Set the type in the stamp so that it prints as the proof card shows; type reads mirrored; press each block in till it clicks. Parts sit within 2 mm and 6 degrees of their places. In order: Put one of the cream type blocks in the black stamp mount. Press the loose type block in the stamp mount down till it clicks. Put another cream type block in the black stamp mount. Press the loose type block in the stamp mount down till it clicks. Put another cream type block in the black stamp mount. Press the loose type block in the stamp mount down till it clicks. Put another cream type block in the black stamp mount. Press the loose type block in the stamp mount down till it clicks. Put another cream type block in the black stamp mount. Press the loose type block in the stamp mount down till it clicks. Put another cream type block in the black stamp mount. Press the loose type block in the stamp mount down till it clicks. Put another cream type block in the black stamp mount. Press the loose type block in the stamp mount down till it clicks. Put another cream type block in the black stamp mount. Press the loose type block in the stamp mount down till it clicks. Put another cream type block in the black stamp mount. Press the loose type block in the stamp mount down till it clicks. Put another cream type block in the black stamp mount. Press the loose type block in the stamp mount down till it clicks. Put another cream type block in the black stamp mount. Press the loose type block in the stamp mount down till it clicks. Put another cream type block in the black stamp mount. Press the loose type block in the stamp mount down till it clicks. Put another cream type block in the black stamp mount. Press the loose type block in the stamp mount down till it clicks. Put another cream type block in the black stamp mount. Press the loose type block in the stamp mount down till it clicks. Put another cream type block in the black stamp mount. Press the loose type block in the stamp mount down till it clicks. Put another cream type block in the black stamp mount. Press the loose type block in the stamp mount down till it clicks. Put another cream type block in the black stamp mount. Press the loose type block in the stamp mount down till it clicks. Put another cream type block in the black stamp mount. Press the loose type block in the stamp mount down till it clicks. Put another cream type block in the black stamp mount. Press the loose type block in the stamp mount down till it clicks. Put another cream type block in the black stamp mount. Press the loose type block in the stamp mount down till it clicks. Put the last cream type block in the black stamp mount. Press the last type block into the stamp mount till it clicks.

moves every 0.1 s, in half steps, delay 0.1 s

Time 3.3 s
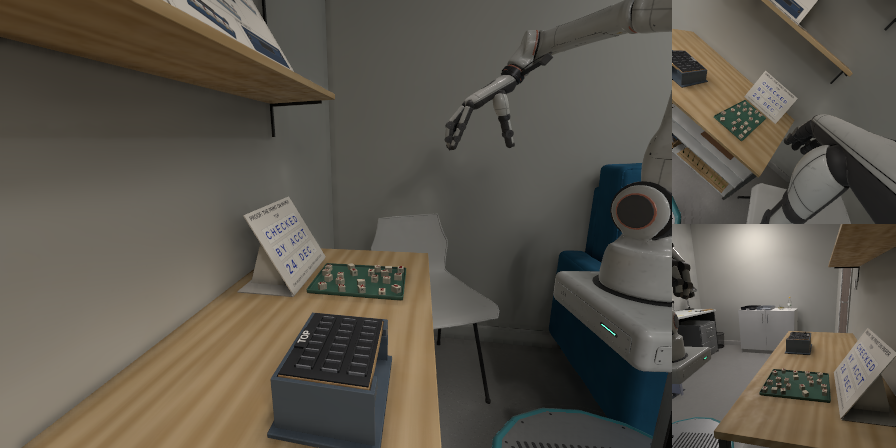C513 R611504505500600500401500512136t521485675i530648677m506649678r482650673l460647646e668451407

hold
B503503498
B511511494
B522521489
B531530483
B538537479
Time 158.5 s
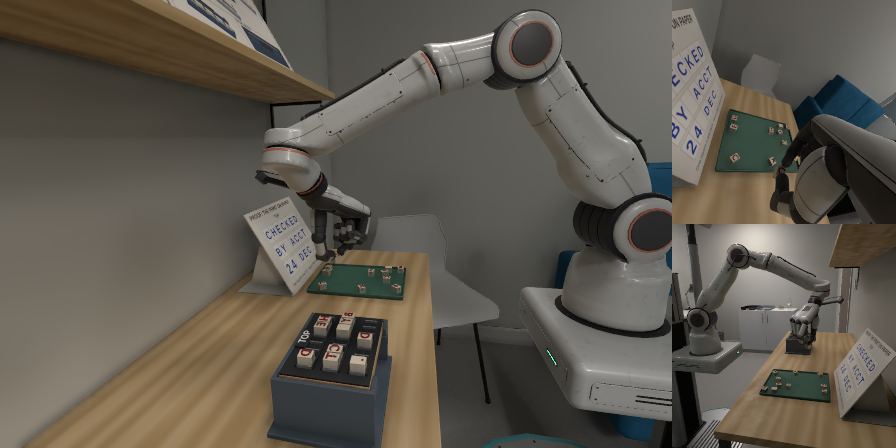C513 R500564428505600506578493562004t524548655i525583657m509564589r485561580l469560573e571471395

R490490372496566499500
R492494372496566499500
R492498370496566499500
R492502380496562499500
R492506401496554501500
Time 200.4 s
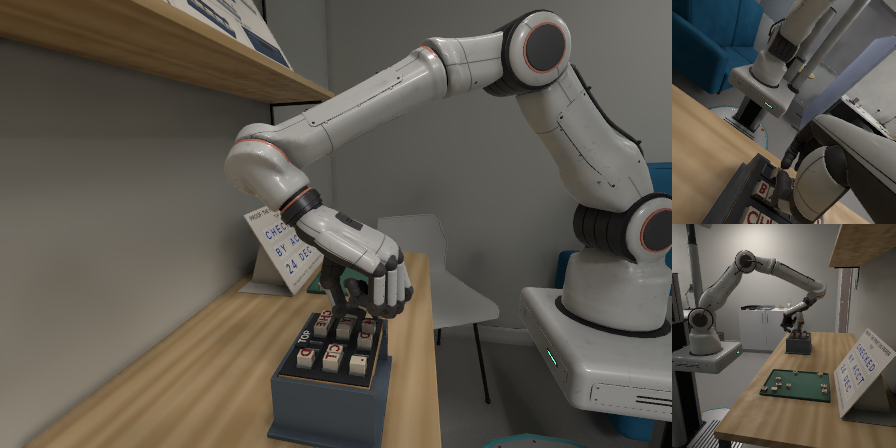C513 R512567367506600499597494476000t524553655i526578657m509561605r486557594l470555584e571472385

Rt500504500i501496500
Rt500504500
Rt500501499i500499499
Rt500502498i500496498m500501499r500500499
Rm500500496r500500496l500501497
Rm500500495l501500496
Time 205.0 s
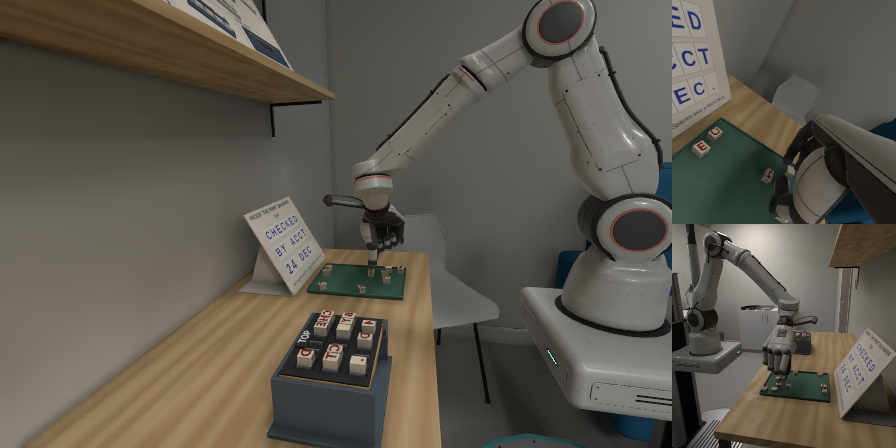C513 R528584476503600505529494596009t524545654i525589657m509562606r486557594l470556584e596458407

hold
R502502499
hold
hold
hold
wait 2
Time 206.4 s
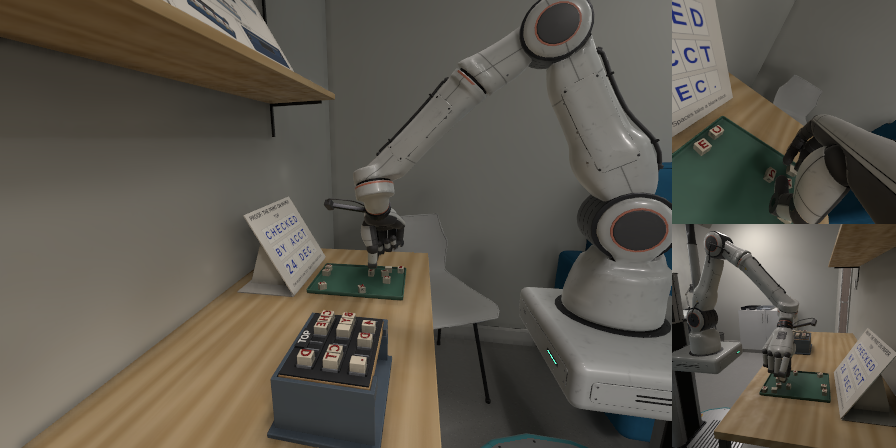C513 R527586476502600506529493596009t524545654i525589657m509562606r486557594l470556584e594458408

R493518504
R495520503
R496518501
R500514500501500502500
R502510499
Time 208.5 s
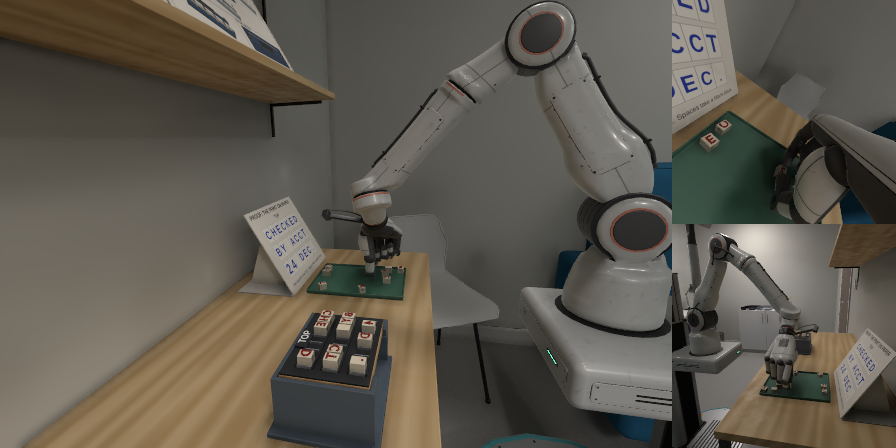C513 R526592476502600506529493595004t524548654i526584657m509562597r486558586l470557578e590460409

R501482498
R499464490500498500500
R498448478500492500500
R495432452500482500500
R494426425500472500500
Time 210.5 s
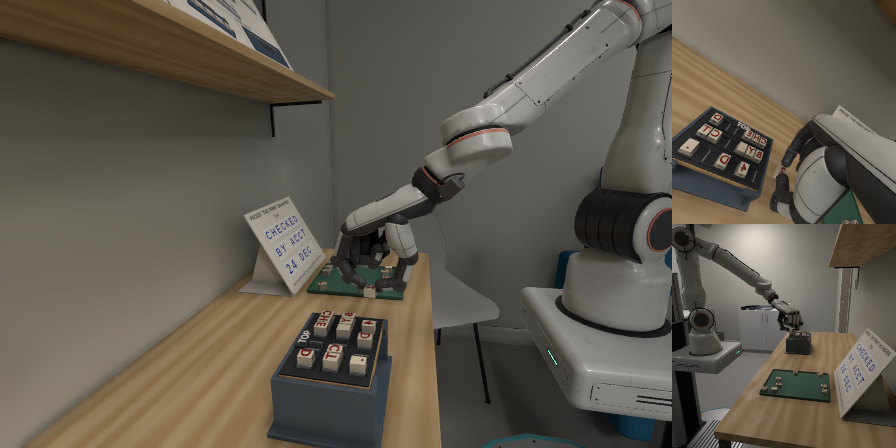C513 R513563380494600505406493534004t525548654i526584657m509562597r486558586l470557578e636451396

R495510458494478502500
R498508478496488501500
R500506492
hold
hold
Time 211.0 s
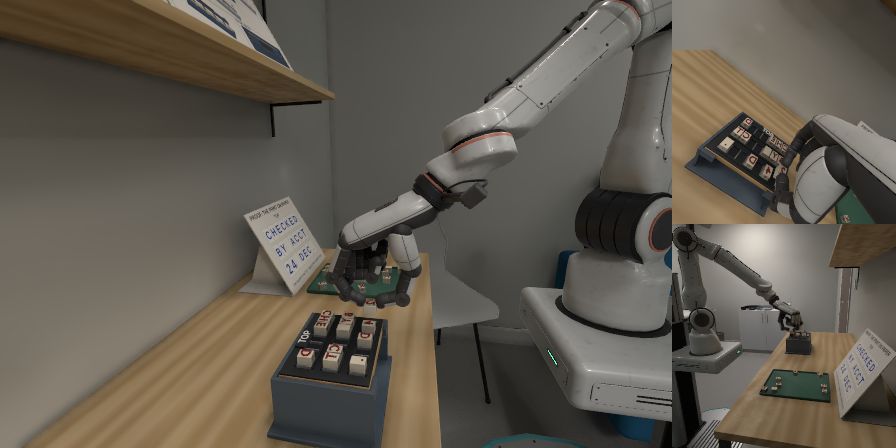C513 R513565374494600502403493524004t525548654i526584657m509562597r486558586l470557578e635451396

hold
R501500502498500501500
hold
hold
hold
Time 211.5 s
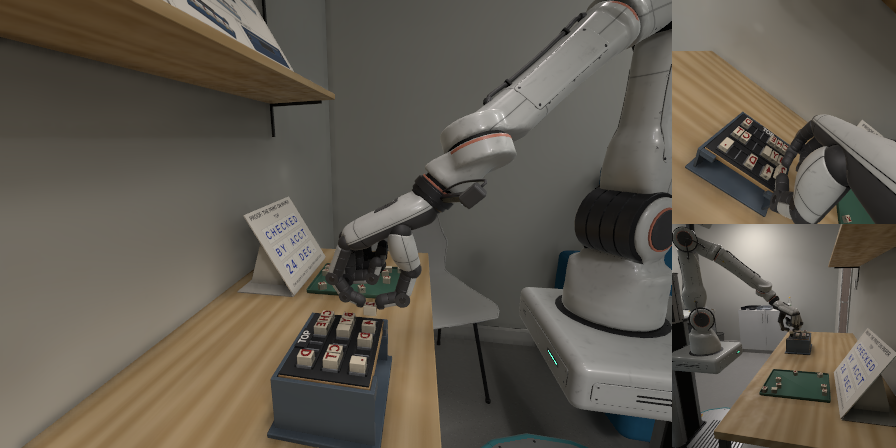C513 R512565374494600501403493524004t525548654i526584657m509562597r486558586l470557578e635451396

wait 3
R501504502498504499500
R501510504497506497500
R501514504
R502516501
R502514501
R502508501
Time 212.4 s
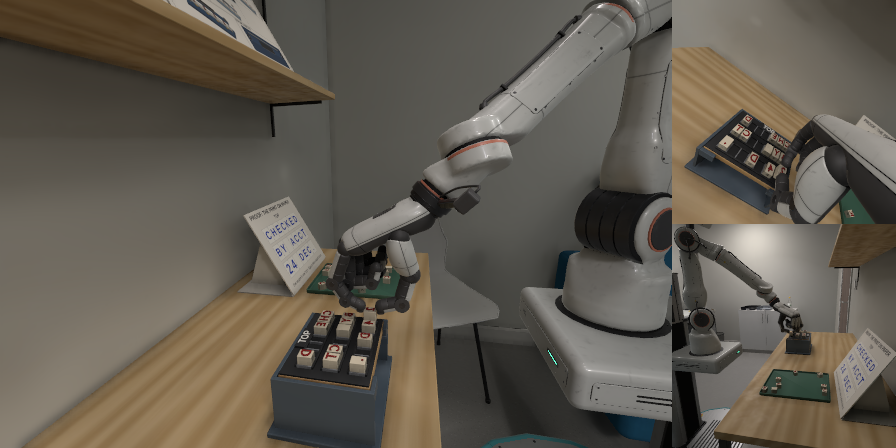C513 R513569374495600500404495527004t525548654i526584657m509562597r486558586l470557578e632450395

R501504502
R500500500
hold
hold
R501500502
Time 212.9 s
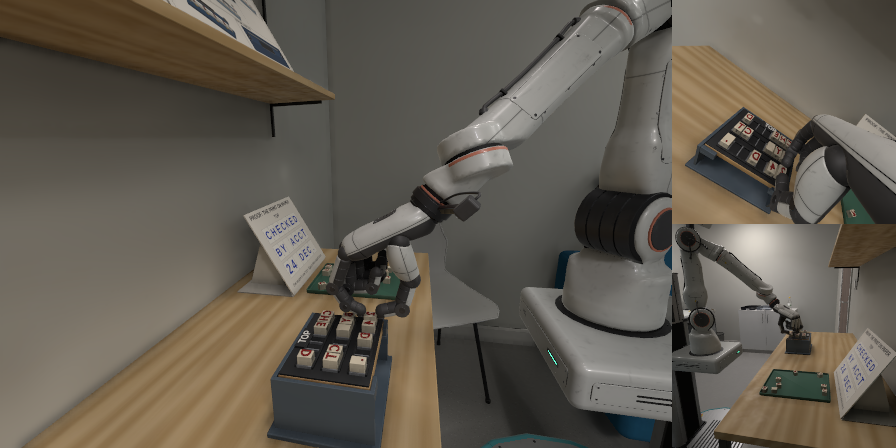C513 R513569374495600500404495527004t525548654i526584657m509562597r486558586l470557578e632450395

R501502502
R502506501
R502506501
R501504502
R501504502
Rt502505498i500496498m500500498r500501498l500500499
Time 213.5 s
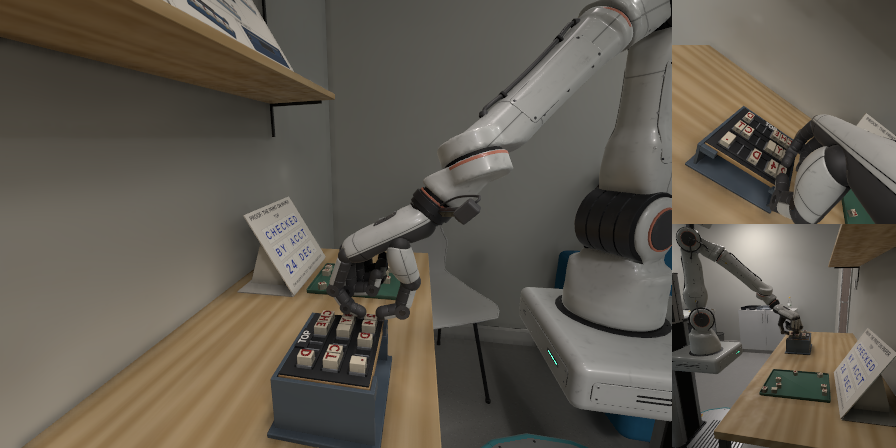C513 R513570374495600500404495527004t525548654i526583657m509562597r486558586l470557578e631450394

Rt502506498i500495498m500501497r500501497l500500498
Rt502507498m500501496r500501497l500501497
hold
R502504501499502498500t501506498m500500498r500501498
R501502502t500502499i500498499m500500501r500500501l500500501
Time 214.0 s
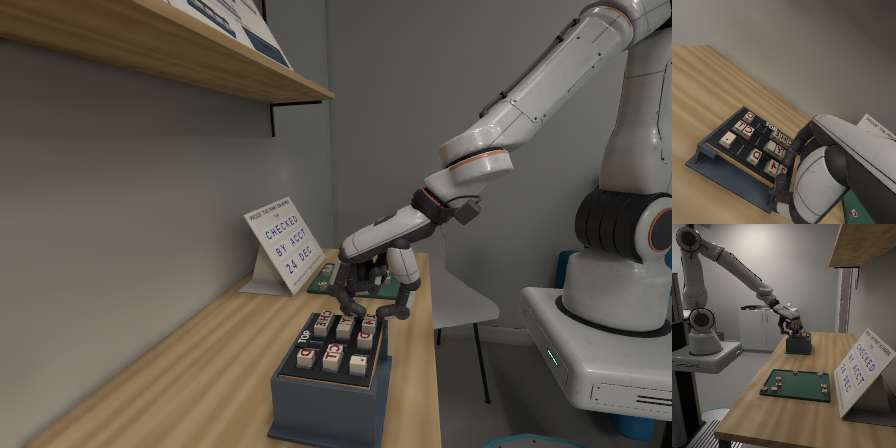C513 R513570374495600500404495527004t525548654i525583657m509563593r486559583l469558575e631450394

R501500502t500499500i500501500m500500502l500499501
R501498502500500500500t500498500l500499501
R502496501i500502500
R502488499501500502500
R501482498503500503500t499504500i500497500m499499511r500498510l501498509
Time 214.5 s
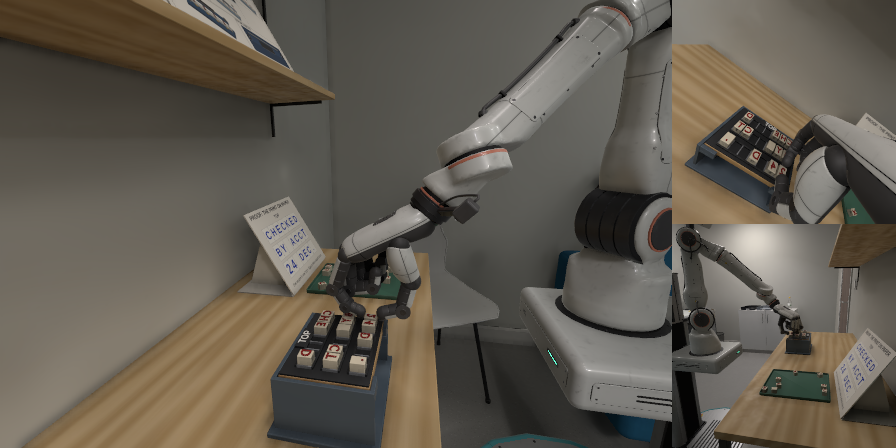C513 R513570374495600500404495528007t525546654i525585656m509563594r486559584l469557576e632450395

R501486498t499506500i500496500
Ri501495500l501499506
Rt500504500i500495500
Ri500495500m500500501
R501502502t500503500i500495500
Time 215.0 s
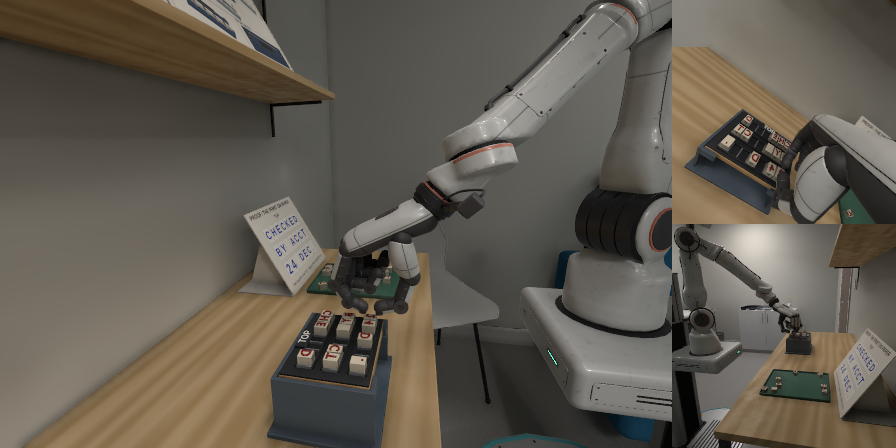C513 R513568374494600502404494527000t524553654i526580657m509562605r486557594l470555585e633450395

R501504502t501503500i501495500
R501506502t500504500
R500506500t500504500
R502512499t500499500i500499499
R502518501t500501499i500496499m500500498r500500498l501500498
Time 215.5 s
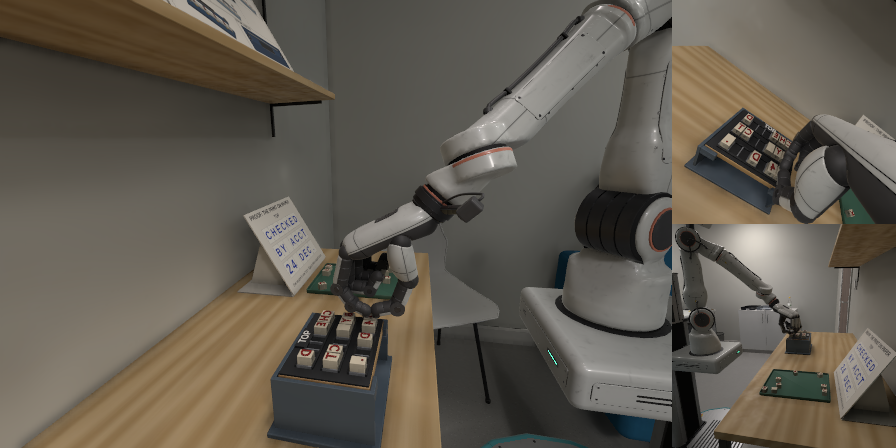C513 R512569374494600502404494528000t524557655i527575657m509562605r486557594l470555585e631450395

R503522503t501504498i501494498m500500496r500500496l501501497
R503526503t501507498i501492497m500500495r500500496l501501496
Rt501507498m500500495r500500496l501501496
R505524503m500500495r500500496l501501496
Rm500500496r500501496l500501497
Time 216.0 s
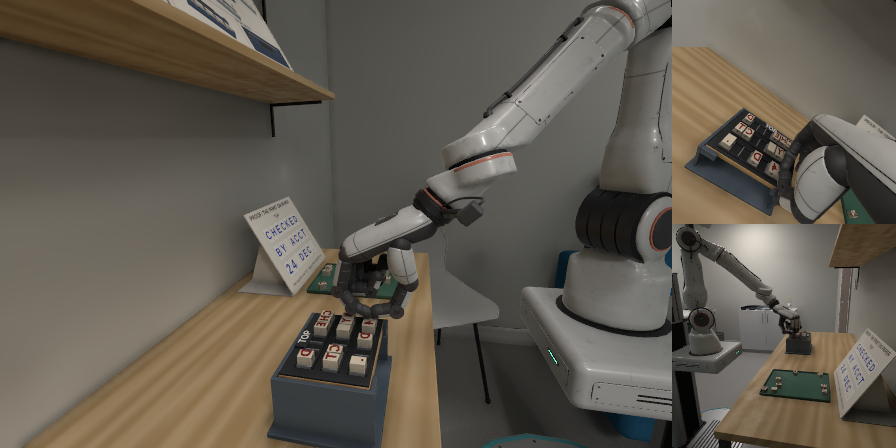C513 R512570374493600501404493527000t524557653i527573655m509562599r486557588l470557580e631450394

Rm500500496r500501496l500501497
R505522503m500500496r500501496l500501497
R505510503m500500496r500501496l500501497
R505498503m500501496l500501497
R503492505r499502498
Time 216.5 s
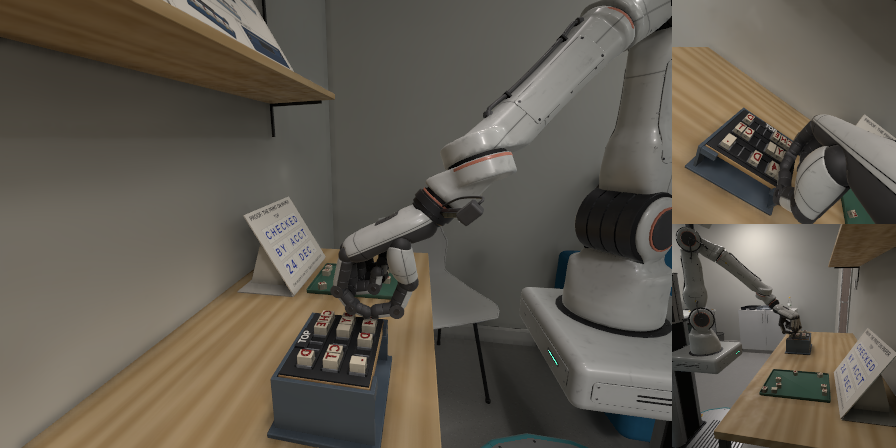C513 R512570374493600501404493527000t524557653i527573656m509562592r486558582l469558574e631450395

R503488512m500502498r499502498
R502482531501502502500l500501499
R504480553500506500500r500501499
R505486579500516500500t501502498i500499498m500500503r500500502l501499502
R506492600502526499500t501494500i499508499m500499505r500499505l501497507
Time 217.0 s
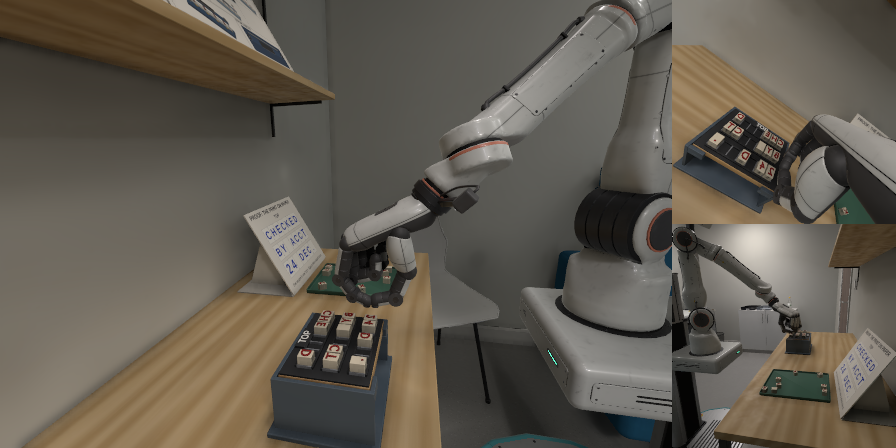C513 R513566382494600501405494531000t524557654i527573656m509564589r486560580l469560572e637451395

R508500614502538499500t500488502i498515500m499498513r500497511l501498507
R509504618502546499500t500489501m500499507r500498506l500499504
R510510615502550499500i499507501m500500503r500500503l500499502
R508514616504552499500m500500503r500500503l500500502
R508518616504552499500m500500503l500500502
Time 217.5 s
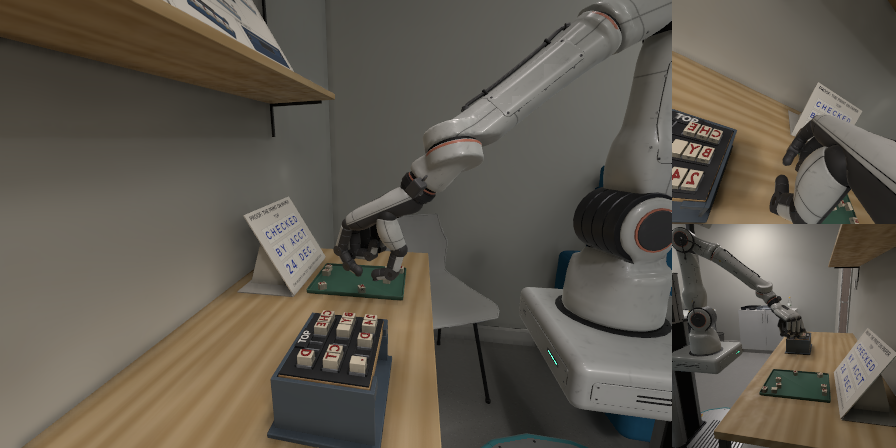C513 R516567413495600502424495564009t524545654i525588656m509562600r486558589l469556580e634450394

R508522616504552501500m500500503r500500503l501500502
R509532611504552501500m500500503r500500502l501500502
R508540606504550499500l501500502
R505544588506546498500l500499502
R504546567506540498500
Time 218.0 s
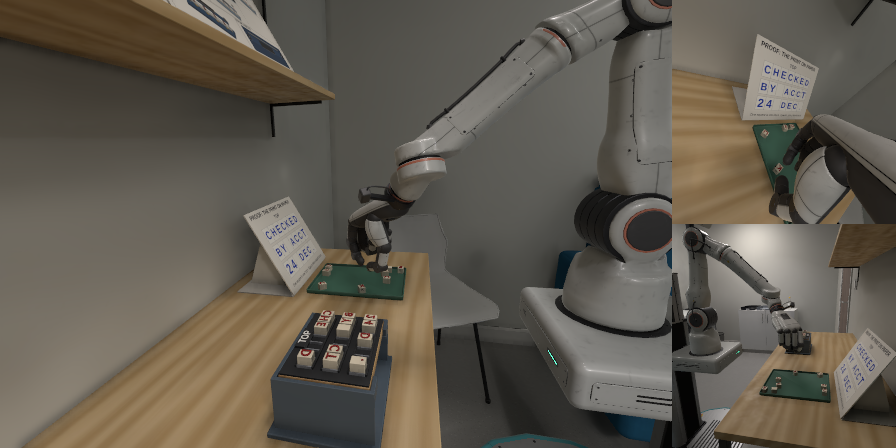C513 R518575442498600504461496592009t524545654i525589657m509562605r486557593l470556584e616451396

R503542541504528501500
R503534520504518501500
R502520506504510499500
R501510502502504499500l501500500
R500504500
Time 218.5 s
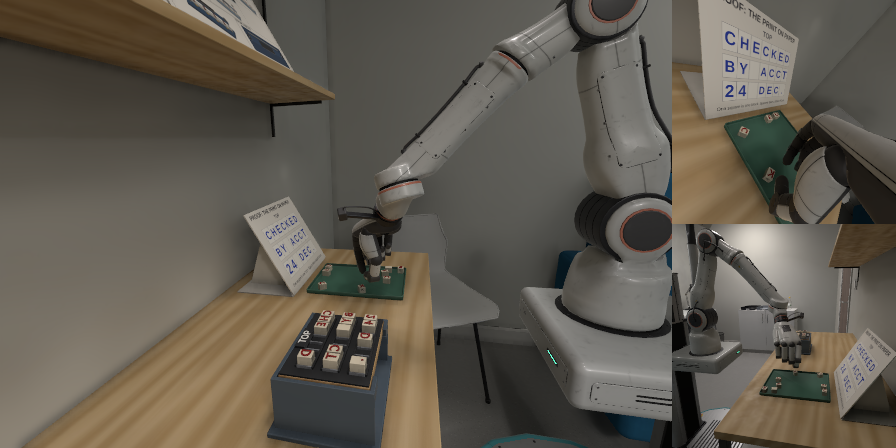C513 R518584450499600506480494598009t524545654i525589657m509562605r486557594l469556585e605453399

R502502499
hold
hold
hold
R496506501
R492514500
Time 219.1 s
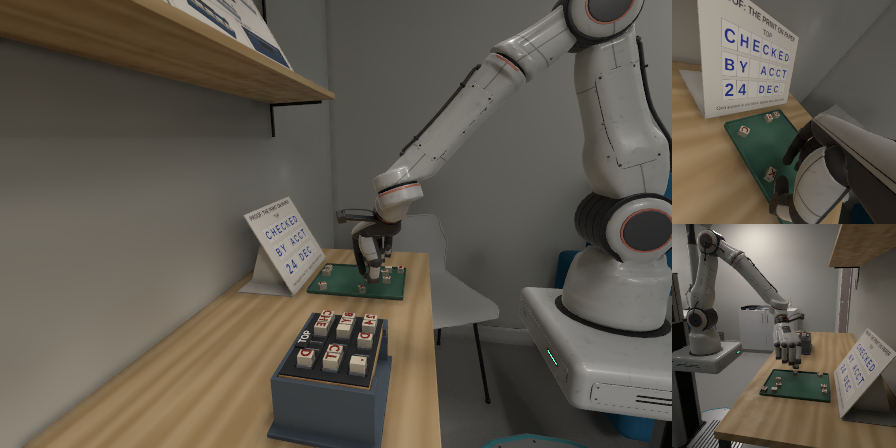C513 R518585450499600506480494598009t524545654i525589657m509562605r486557594l470556585e604454399

R490520501
R494520500
R498518499
R500516500
R502510499
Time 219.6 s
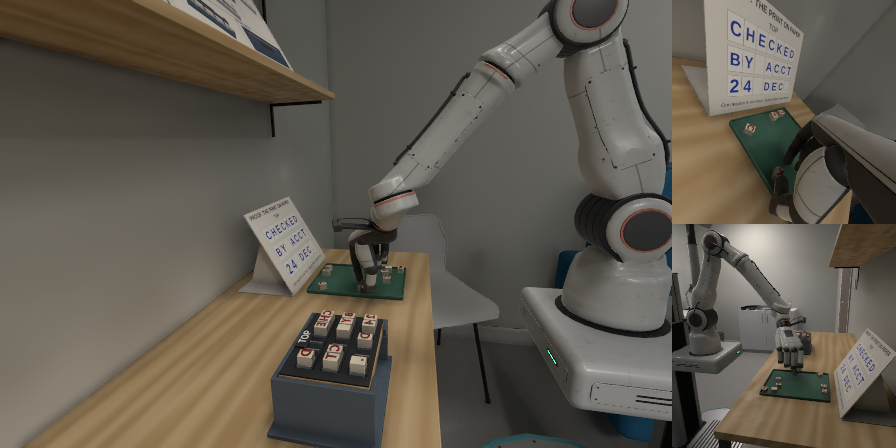C513 R516590450499600506480494598009t524545654i525589657m509562605r486557594l470556585e599455400

R502506499
hold
R502500501
hold
Rt500505500i500495500
hold
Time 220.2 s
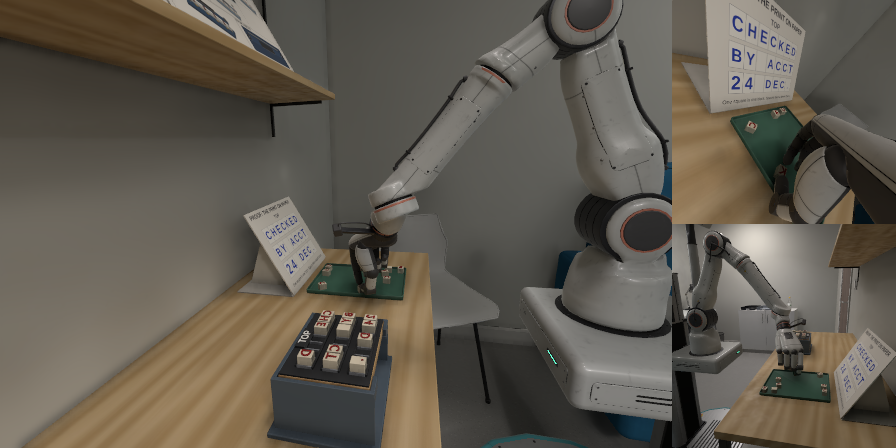C513 R516592450499600506480494598009t524545654i525588657m509562605r486557594l470556585e599456400

Ri501495500
Rt500499500
Rt500500499i500497498r500500499l500500499
Rt500502499i500497498m500500497r500500497l500500497
Rt501504499i501496499m500499495r500500496l500500496
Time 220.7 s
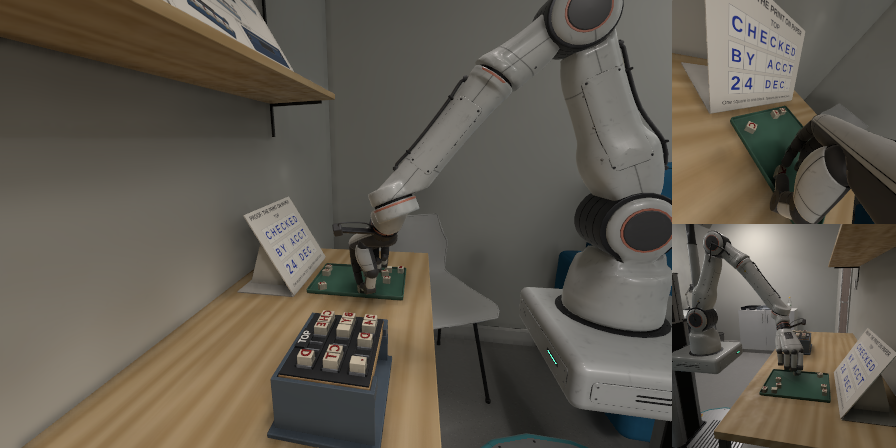C513 R516591450499600506480493598004t524548654i525583656m509562605r486557593l470556584e599456400

Ri501496499r500500496l501501496
Rt501505498i501495498m500500495r500500496l501501496
Rt501507498i501494498m500500496r500500496l501501497
Rt501507497i501494497m500500496r500501496l500501497
R500496500t501508497i501493497m500500496r499501497l500501497
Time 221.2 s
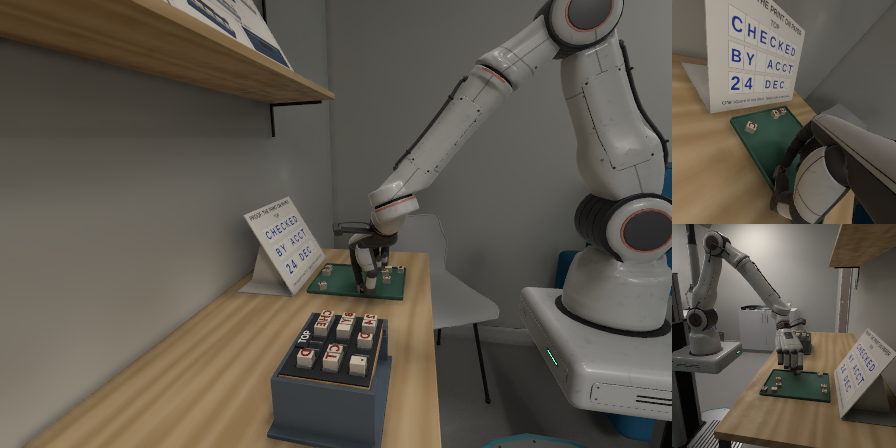C513 R516591450499600506480493598003t524548655i526583657m509561597r486557586l470557578e599456400

R500490500m500500496r499501497l500501497
R498474494501498502500t501509496m500501496r500501497l500501497
R498454486501496502500
R493436467500490500500m500502498r500502498l500501498
R484424440499482498500
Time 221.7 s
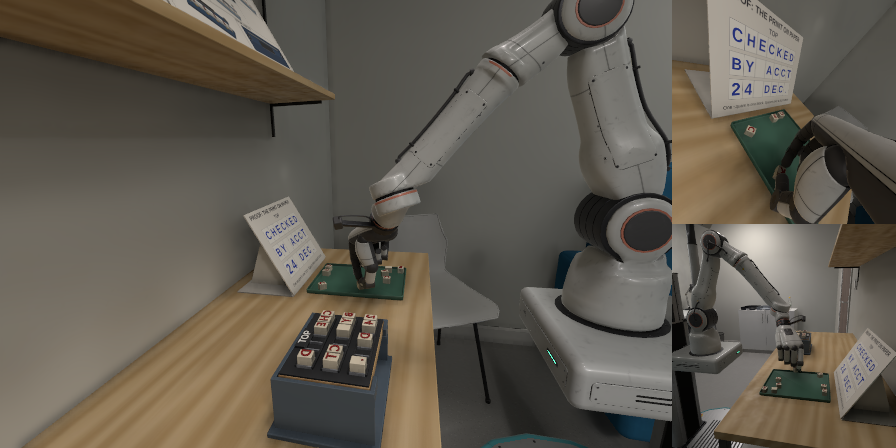C513 R516584448498600507478493597003t525548655i526583657m509562591r486559581l469559573e606453397

R477426415499472498500
R472438398500464500500i501492496m500501499r499502498
R470452390500458500500
R469464384498456499500
R468472382496456499500
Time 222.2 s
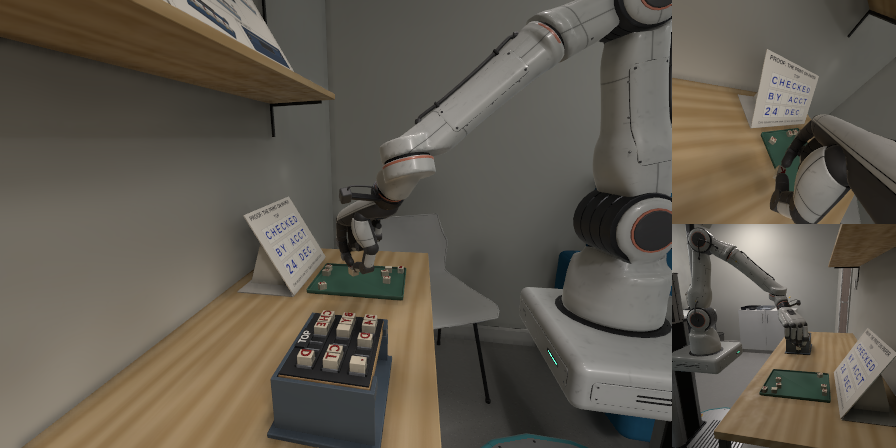C513 R508568423496600508450492586004t525548655i525583657m509564589r485561579l469559572e619451393

R468476380496454499500
R467482378496454499500
R467486376496456501500
R465492379496456501500
R467496376496454501500
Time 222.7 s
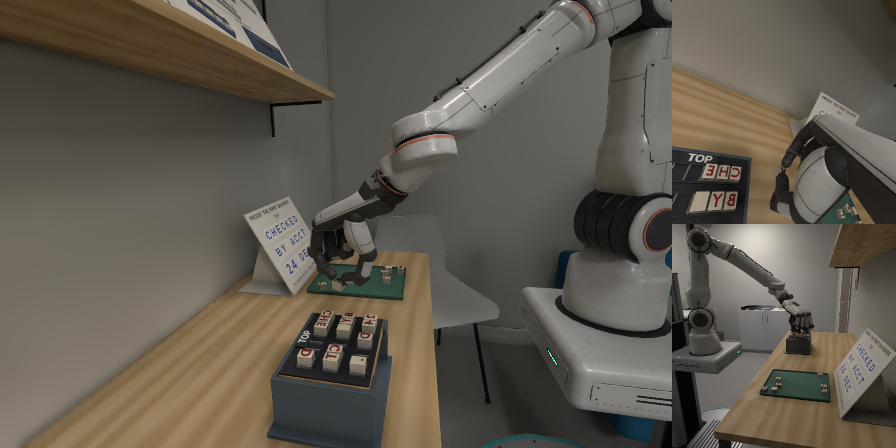C513 R499563390495600505419493559004t525548655i525583657m509564589r485561579l469559572e619451391

R469500386496458501500
R474504403496462501500
R480508425496470501500
R486508448496478501500
R492506469496486501500
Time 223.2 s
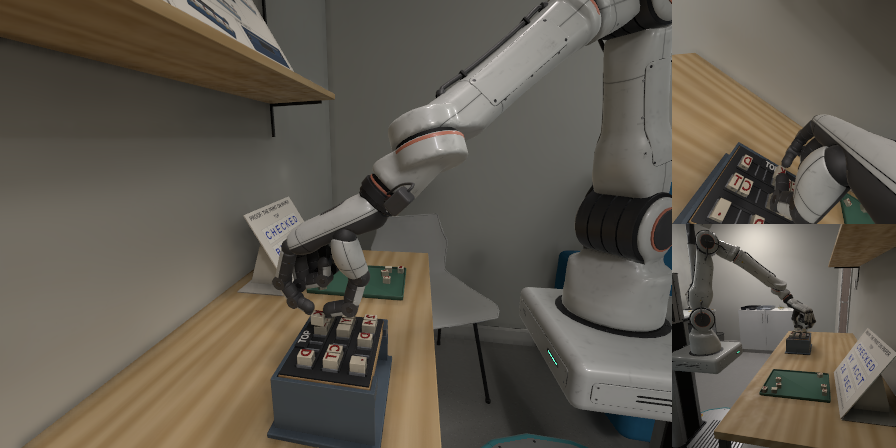C513 R491564364494600504405493529004t525548655i525583657m509564589r485561579l469559572e613452388

R496506486
R499504496
hold
hold
hold
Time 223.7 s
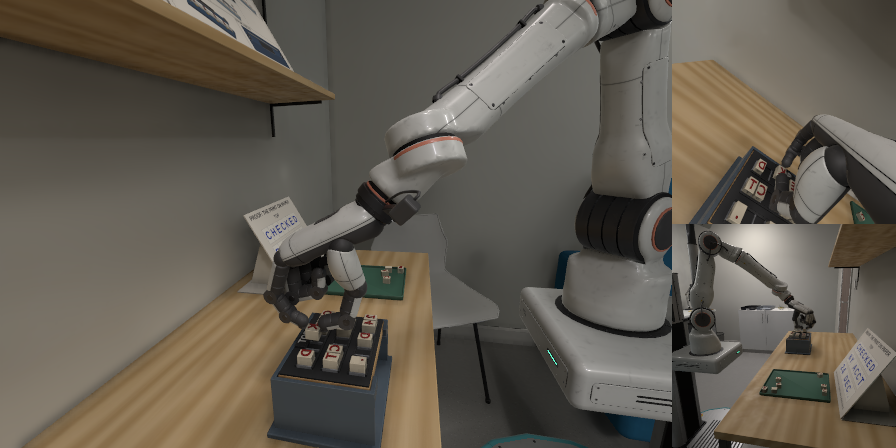C513 R490565360494600502403493525004t525548655i525583657m509564589r485561579l469559572e611452387

hold
hold
R501498504
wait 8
R502504506490502494500
R498508509481502493500
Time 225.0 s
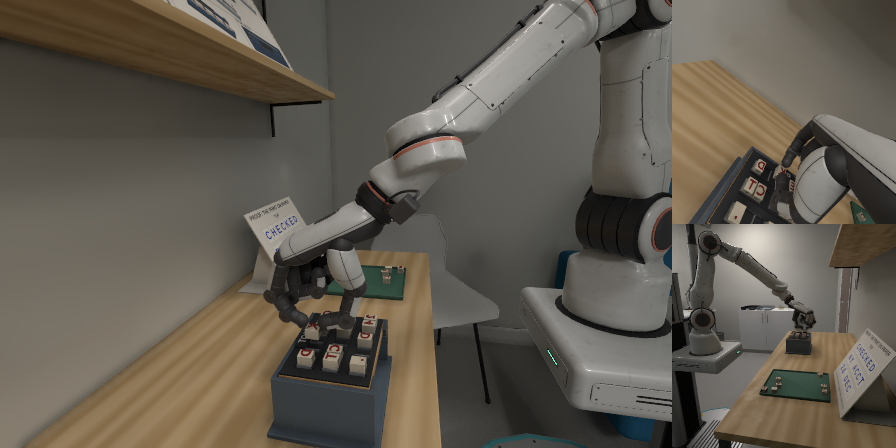C513 R490565361494600501403494525004t525548655i525583657m509564589r485561579l469559572e611452388

R498510509486502495500
R501510504
R502508501
R502506501
R501504502
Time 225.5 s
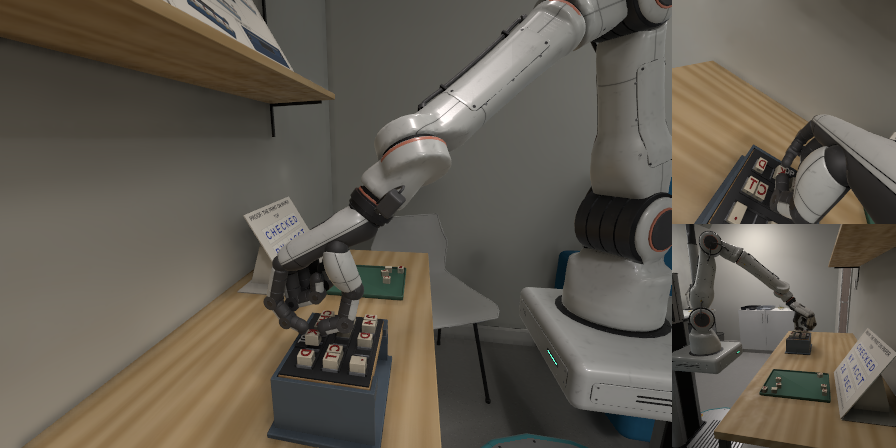C513 R490568361498600493404499527004t525548655i525583657m509564589r485561579l469559572e610452388

hold
hold
hold
R502500501
R504502501
R504504501
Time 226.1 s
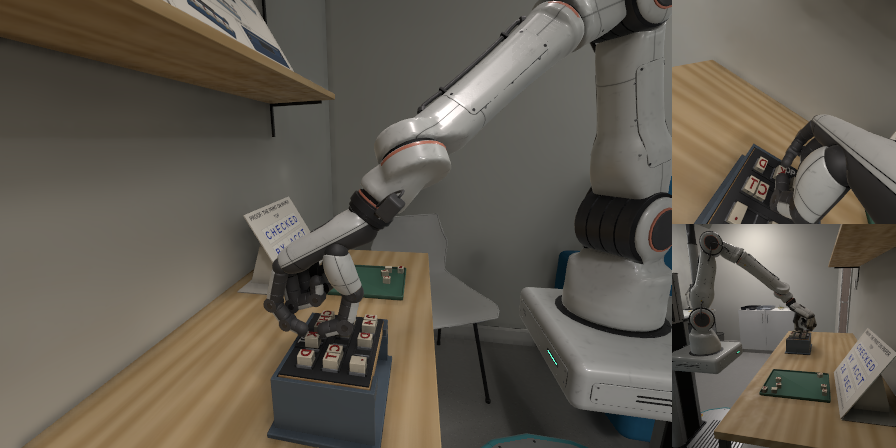C513 R490569361497600493404499527004t525548655i525583657m509564589r485561579l469559572e609452388

R502506501
R502508501
hold
R502506501
hold
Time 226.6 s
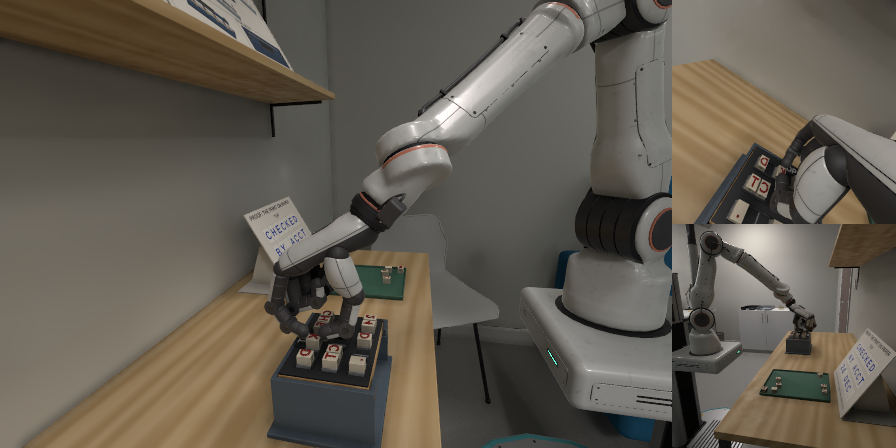C513 R490570361497600493404499527005t525548655i525583657m509564589r485561579l469559572e609453388

hold
R502500501t500504498i500496498
R502498501t499500500i500499500
Rt500499500i500501500
R502496501t500498500i500502500
R504490499509500504500
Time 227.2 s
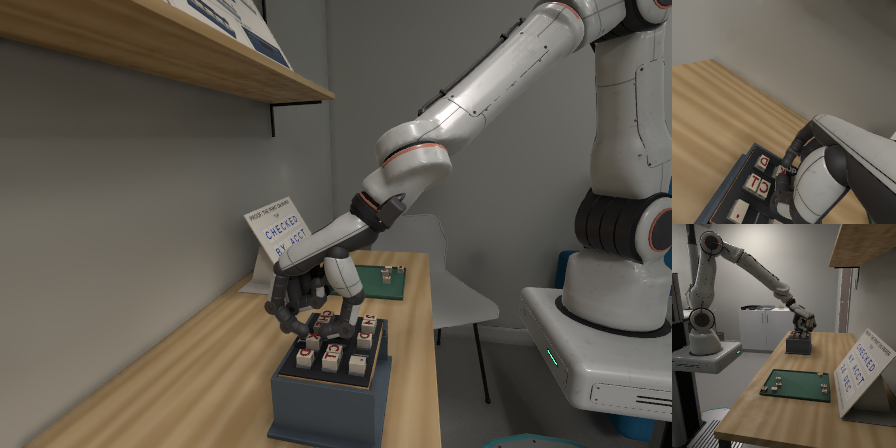C513 R490570361498600493404499527005t524547655i525584657m509564589r485561579l469559572e609453388

R503484495517500508500t500504500i500497500m499497516r500496515l501496513
R503486495512500507500t500506500i501495500
Rt500506500i501495500l501498509
Rt500504500i501494500m500501503r500500502
Rt500503500i500495500
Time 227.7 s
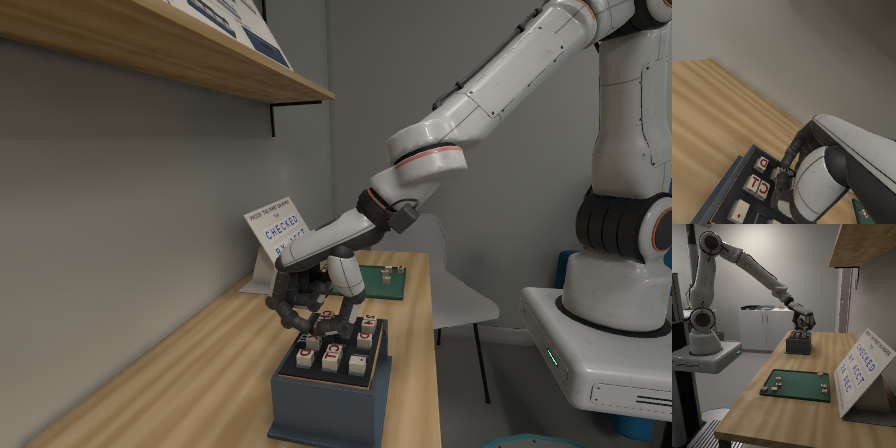C513 R490568361493600502404493526000t524552655i526580657m508561605r486557594l470555585e610452387

R501500502t500503500i500495500
R501502502t500504500
R502506501t500504500
R502508501t500500499i500498499
R502512501t500502499i500496498m500500499r500500499l500500499
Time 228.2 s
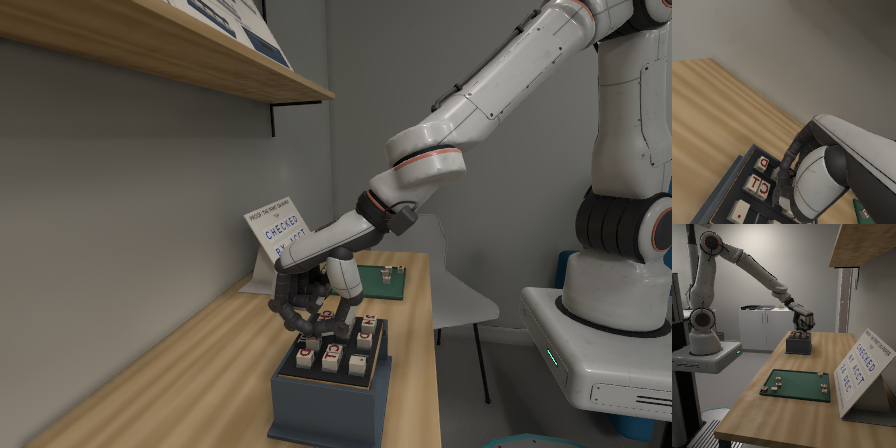C513 R490569361493600501404493526000t524557655i526575658m509561605r486557594l470555585e610453387

R502518501m500500496r500500496l501501497
R503522503t501503499i501496499m500500496r500500496l501501496
R505524503t501505498i501494498m500500495r500500496l501501496
R505524503501500498500t501507497i501493497m500500495r500500496l501501497
Rm500500496r500501496l501501497
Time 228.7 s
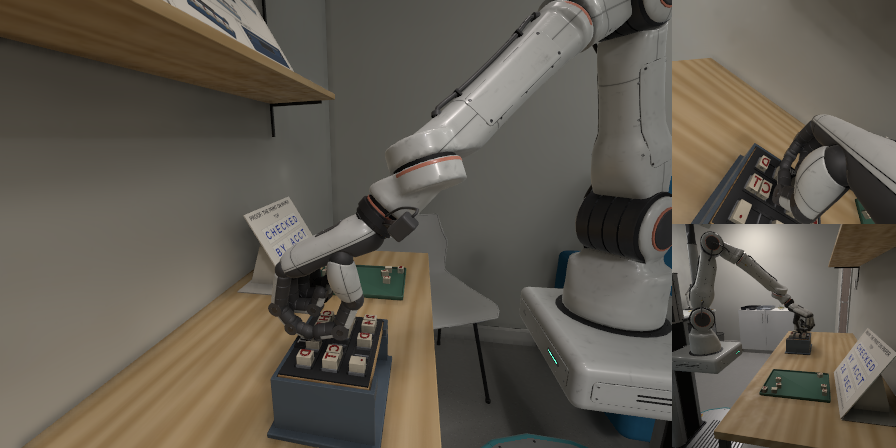C513 R490570361493600501404493526000t524557653i527574655m509562599r486557589l470557580e609453386

Rm500500496r500501496l500501497
Rm500500496r500501496l500501497
R505520503m500500496r500501496l500501497
R505510503m500500496r500501496l500501497
R505498503
